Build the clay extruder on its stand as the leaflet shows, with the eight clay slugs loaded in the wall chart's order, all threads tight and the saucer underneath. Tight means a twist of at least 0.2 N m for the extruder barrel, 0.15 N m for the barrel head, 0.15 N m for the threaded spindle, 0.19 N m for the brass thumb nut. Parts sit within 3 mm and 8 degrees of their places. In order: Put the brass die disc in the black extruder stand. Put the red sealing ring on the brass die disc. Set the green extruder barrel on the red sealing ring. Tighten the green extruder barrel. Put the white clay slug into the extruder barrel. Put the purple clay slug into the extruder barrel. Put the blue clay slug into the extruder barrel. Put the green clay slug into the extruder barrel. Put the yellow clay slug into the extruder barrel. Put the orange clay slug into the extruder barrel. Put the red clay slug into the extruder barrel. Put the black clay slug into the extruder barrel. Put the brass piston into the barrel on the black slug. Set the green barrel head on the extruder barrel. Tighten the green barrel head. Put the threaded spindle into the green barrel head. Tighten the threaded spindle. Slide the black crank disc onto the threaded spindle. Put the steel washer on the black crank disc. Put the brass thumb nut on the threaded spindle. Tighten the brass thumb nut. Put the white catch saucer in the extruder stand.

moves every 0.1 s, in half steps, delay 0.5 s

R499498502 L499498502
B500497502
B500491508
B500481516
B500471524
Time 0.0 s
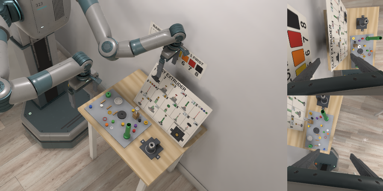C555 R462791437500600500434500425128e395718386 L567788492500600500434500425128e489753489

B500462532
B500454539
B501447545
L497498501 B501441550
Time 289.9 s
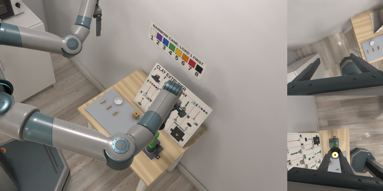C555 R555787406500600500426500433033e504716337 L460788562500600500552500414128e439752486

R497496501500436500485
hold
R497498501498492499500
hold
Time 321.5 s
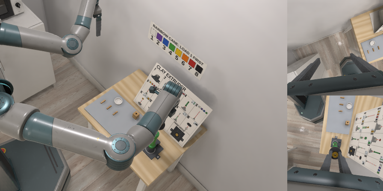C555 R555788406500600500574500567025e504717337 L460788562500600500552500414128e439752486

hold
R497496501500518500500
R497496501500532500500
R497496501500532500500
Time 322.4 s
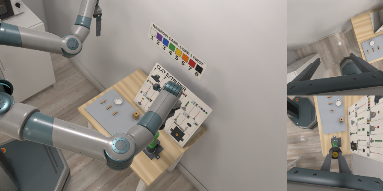C555 R555788406500600500589500546024e504717337 L460788562500600500552500414128e439752486

R495498502501542498500
R497498501501558498500
R497498501500560500500
R497496501500544500500
R497496501500526500500
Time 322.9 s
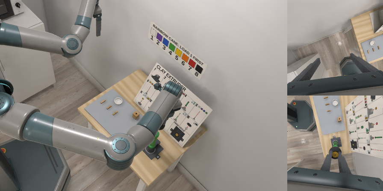C555 R555788406500600500591500541024e504718337 L460788562500600500552500414128e439752486

hold
hold
hold
hold
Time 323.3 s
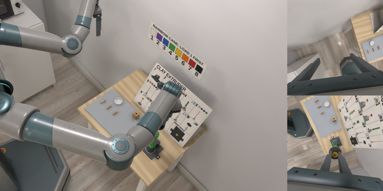C555 R555788406500600500598500518025e504718337 L460788562500600500552500414128e439752486

R497496501500522500500
R497496501500540500500e503494508
R497496501500540500500
hold
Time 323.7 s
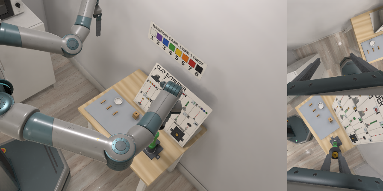C555 R555788406500600500600500507024e504718337 L460788562500600500552500414128e439752486

hold
hold
hold
hold
R497498501500502500510
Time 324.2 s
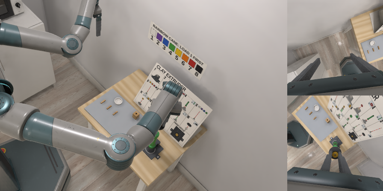C555 R555788406500600500600500490024e504717337 L460788562500600500552500414128e439752486

R497498501500502500509
hold
hold
R496496500501476498500
R496496500501432498500
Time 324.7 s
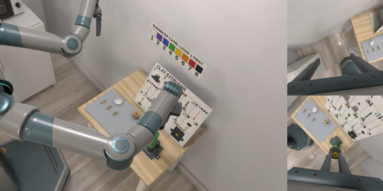C555 R555788406500600500599500488024e504717337 L460788562500600500552500414128e439752486

R496496500500388500500
R496498500498362499500
R497498501498352499500
R497498501500348500500
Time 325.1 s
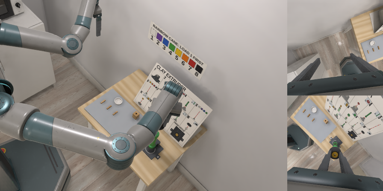C555 R555788406500600500599500489033e504717337 L460788562500600500552500414128e439752486

R497496501500346500500
R497498501500346500500e503496508
R497498501500348500500
R497498501500348500500
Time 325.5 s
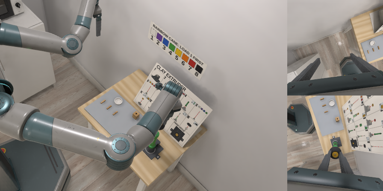C555 R555788406500600500585500552033e504717337 L460788562500600500552500414128e439752486

R497496501500372500500
R496496500500416500500
hold
hold
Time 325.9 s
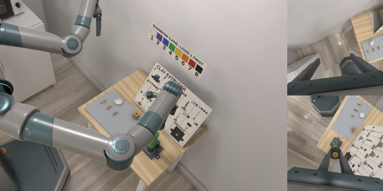C555 R555788406500600500518500598033e504717337 L460788562500600500552500414128e439752486

hold
hold
R497496501500500500482
hold
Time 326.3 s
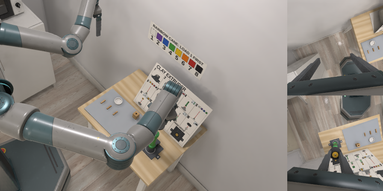C555 R555788406500600500465500594033e504717337 L460788562500600500552500414128e439752486

hold
hold
R497498501501512498500
R497498501501534498500
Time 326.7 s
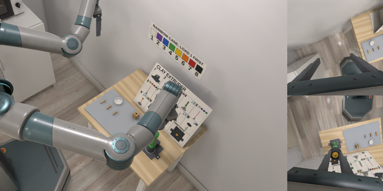C555 R555788406500600500462500592031e504717337 L460788562500600500552500414128e439752486

R497498501500554500500
R497498501500568500500
R497498501500562500500
hold
R496498500500520500500
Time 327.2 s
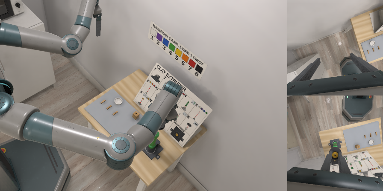C555 R555788406500600500464500593024e504717337 L460788562500600500552500414128e439752486

hold
hold
hold
R497498501500518500500
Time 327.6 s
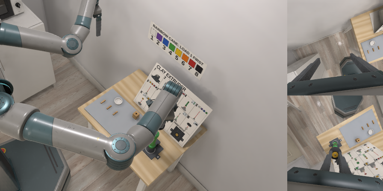C555 R555788406500600500492500600025e504717337 L460788562500600500552500414128e439752486

R497498501500532500500
R497498501500532500500
hold
hold
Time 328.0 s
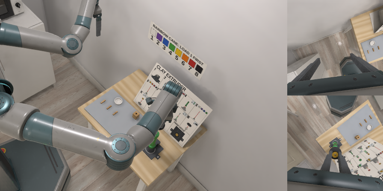C555 R555788406500600500501500600024e504718337 L460788562500600500552500414128e439752486

hold
hold
R496496500500502500510
R496496500500502500509
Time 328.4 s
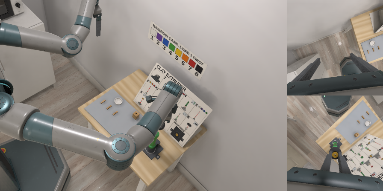C555 R555788406500600500514500599024e504718337 L460788562500600500552500414128e439752486

hold
R497496501
hold
hold
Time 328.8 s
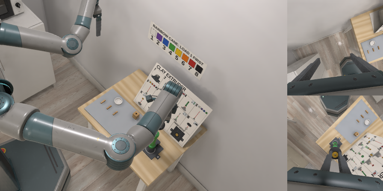C555 R555788406500600500516500599034e504718337 L460788562500600500552500414128e439752486

R496480500500492500529
R492464503499482502500
R475448514500464504500
R451446529501450507500
R426462547499432511500e507482526 Le500498504
R409486559498420513500e511490539
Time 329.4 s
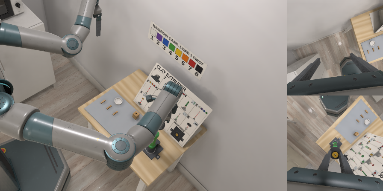C555 R555788406500600500517500599034e504718337 L460788562500600500552500414128e439752486

R401508566495408513500
R400524568493402514500
R402538564491394513500
R406544564490388515500
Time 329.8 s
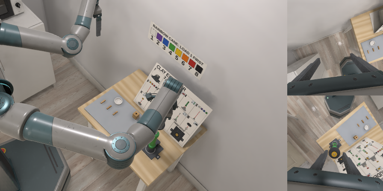C555 R551781408497600500497500600062e504715338 L460788562500600500552500414128e439752486

R410552562486384513500
R415554564485380512500
R420558564482376509500
R426562565481374506500e504520606
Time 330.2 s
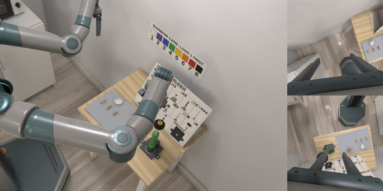C555 R536782418492599494450501586062e506715346 L460788562500600500552500414128e439752486

R432566566481372502500
R438568567481370497500
R442572569480370494500
R447574572482370491500
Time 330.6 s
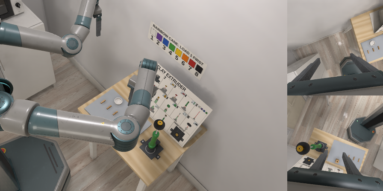C555 R523791428493598481408501539062e508719360 L460788562500600500552500414128e439752486

R453578575484372487500
R457580579487374486500
R462584582489376486500
R466588584492380485500
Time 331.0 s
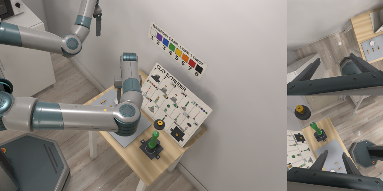C555 R512801438510595471405501470062e508722376 L460788562500600500552500414128e439752486

R471592582498384483500e486532545
R478594583499388484500e489534530
R485596582501394485500e491538518
R493598580503402486500e491542509
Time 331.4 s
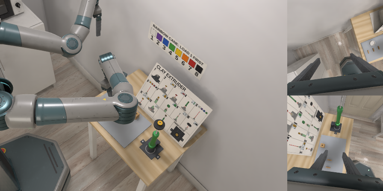C555 R505814450535591479447500415062e505727389 L460788562500600500552500414128e439752486

R501596572506412488500
R507590564507424490500
R514576552506438492500
R516564540505454494500
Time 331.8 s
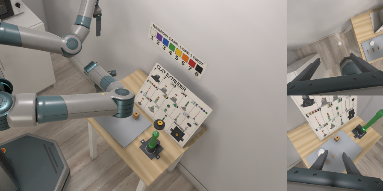C555 R501827462548588500501500400062e504731394 L460788562500600500552500414128e439752486

R517546529504470497500
R513532518503484499500e495532488
R510516512e497524489
Re497516492
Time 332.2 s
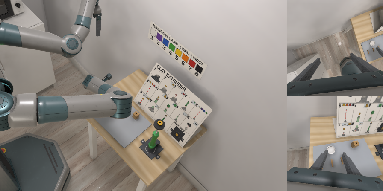C555 R501844475547583529553499415062e502739396 L460788562500600500552500414128e439752486

hold
hold
hold
hold
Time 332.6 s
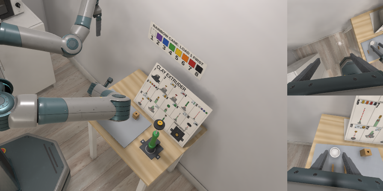C555 R503852480543582538567499425062e501742395 L460788562500600500552500414128e439752486

hold
R499498497
hold
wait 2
R504508505
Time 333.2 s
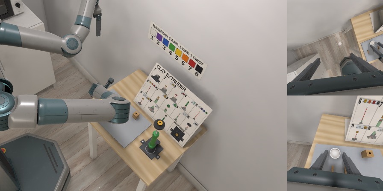C555 R504853481542582538567500426062e501744394 L460788562500600500552500414128e439752486

R509518509
R512524511
R512522511
R507518508
R504512506
hold
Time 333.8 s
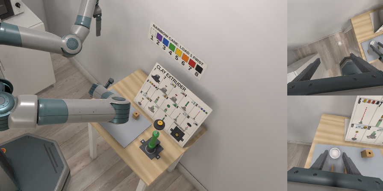C555 R504854481542582538567500426062e501745394 L460788562500600500552500414128e439752486

hold
hold
R498498499500500500484
hold
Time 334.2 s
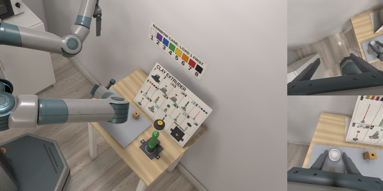C555 R506857482542582538567500426062e500747396 L460788562500600500552500414128e439752486

hold
hold
R498498499500500500495
hold
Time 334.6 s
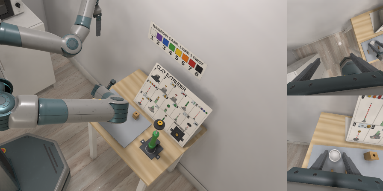C555 R507858483543582538567500426060e500748396 L460788562500600500552500414128e439752486

hold
R499478497
R500458491
R507436470500498500500
R513426444500496500500e529460422
R525430412
R531442388500494500500e526476358
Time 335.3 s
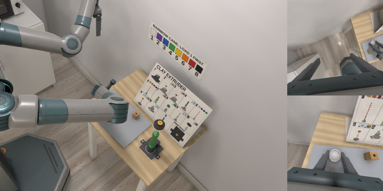C555 R507858483542582538567500426049e500747395 L460788562500600500552500414128e439752486

R536456372500492500500e516484342
R538470364500492500500e504498331
R539482363500490500500e492502332
R541488364501490498500e479508330
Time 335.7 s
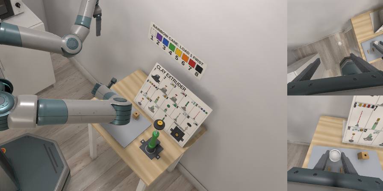C555 R509848476542582539568500427049e504741386 L460788562500600500552500414128e439752486

R542496362500490500500e471502337
R542500362500490500500e461504343
R544504363500490500500e457498356
R544508363501492498500e452494365
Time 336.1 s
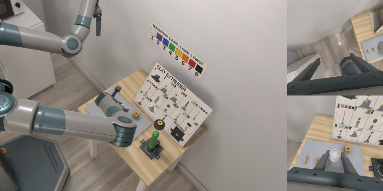C555 R514842458540582540571500429049e506739367 L460788562500600500552500414128e439752486

R547512365501492498500e452492383
R547516365500492500500e449494393
R550522368500492500500
R552526372500492500500e458492424
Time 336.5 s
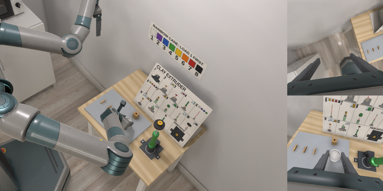C555 R521842436538582543575500434049e502739340 L460788562500600500552500414128e439752486

R555532380501492498500
R556536391
R554540417500496500500
R548540446498498499500e510504516
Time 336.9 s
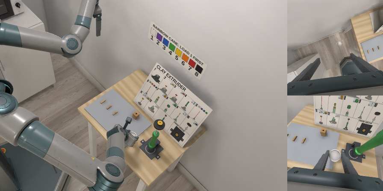C555 R529844415536582545578500437049e495738319 L460788562500600500552500414128e439752486

R538534474498498499500e512516524
R526526493e513518527
R514514503
hold
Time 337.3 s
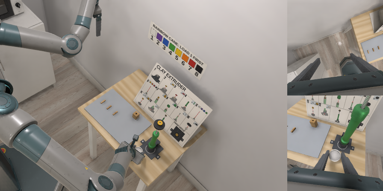C555 R539851395534582547581501441049e489736308 L460788562500600500552500414128e439752487

hold
R497498501
hold
hold
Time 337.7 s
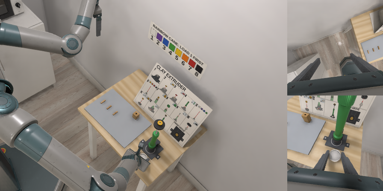C555 R544856391533582547581500441049e490738310 L460788562500600500552500414128e439752487

hold
hold
R495498502
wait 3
R503498511
R511498522
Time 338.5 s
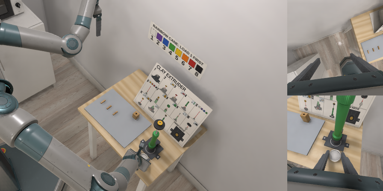C555 R545856392534582546581500441049e490738311 L460788562500600500552500414128e439752487

R520500535
R527500543
R532500548
R531500550
R530500547
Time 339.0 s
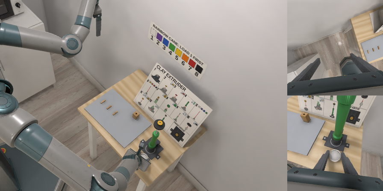C555 R545856392534582547581500441049e490739312 L460788562500600500552500414128e439752487

R526498541
R521500533
R516498526
R511500519
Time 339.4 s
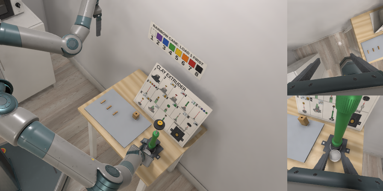C555 R550857399533582547581500442049e494739318 L460788562500600500552500414128e439752487

R507500513
R503500508
hold
hold
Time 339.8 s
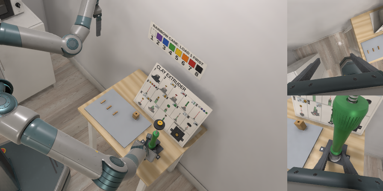C555 R554857405533582546581500441049e498739326 L460788562500600500552500414128e439752486

hold
R496500500
R496500500500500500510
hold
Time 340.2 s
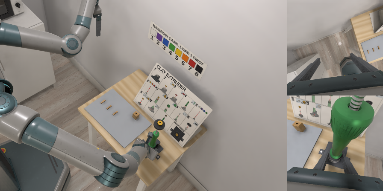C555 R556858407534582546581500441049e499739329 L460788562500600500552500414128e439752486

R496500500
hold
hold
hold
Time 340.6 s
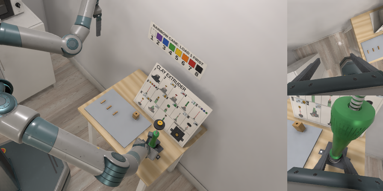C555 R556858408534582546581500441051e499739330 L460788562500600500552500414128e439752486

R490494493
R483488485
R473482470
R462476456
R452466440
R444454429
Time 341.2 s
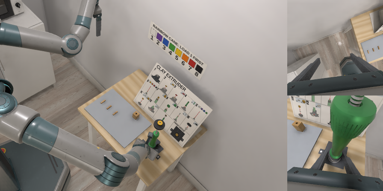C555 R556858407533582547581500441059e499739330 L460788562500600500552500414128e439752486

R439442426
R441436427
R447436437
R456444450
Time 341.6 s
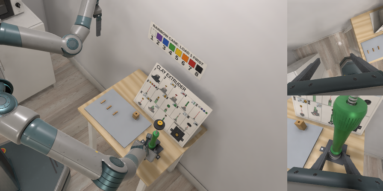C555 R552856402534582546581500441059e496738321 L460788562500600500552500414128e439752486

R468454466
R479466480
R486480488
hold
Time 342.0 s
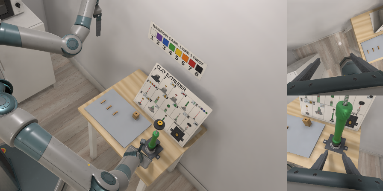C555 R545848392534582546581500441059e490733309 L460788562500600500552500414128e439752486

hold
R497496501
hold
hold
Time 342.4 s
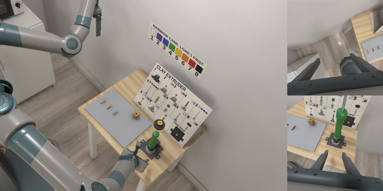C555 R539841385534582546581500441059e484727300 L460788562500600500552500414128e439752487

hold
hold
hold
hold
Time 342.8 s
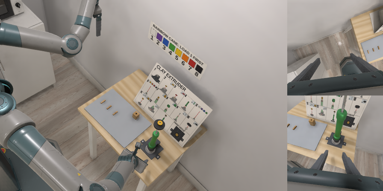C555 R539840384533582547581500441059e483727299 L460788562500600500552500414128e439752487

hold
hold
hold
hold
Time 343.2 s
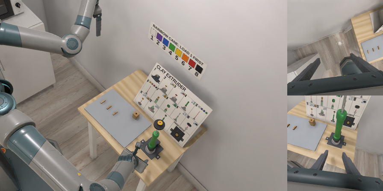C555 R539840384533582547581500441059e483727299 L460788562500600500552500414128e439752487

hold
hold
hold
hold
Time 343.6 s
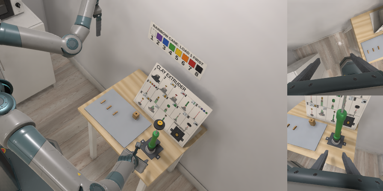C555 R539840384533582547581500441059e483727299 L460788562500600500552500414128e439752487

done
